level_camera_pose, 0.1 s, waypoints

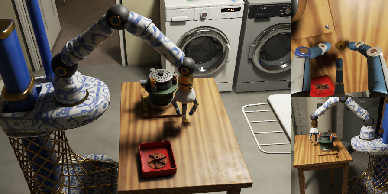R 132 936 1088, 0 100 0, 78 0 -63, 44, tips 0 -30 147, 26 15 147, -26 14 147. Base. Camera 1784, -3 61 79, 100 4 0
R533734522500600500578500437044t500500500i500500500m500500500 B500500500

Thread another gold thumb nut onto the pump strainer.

R533735522500600501577500436041t500503500i498499500m502499500
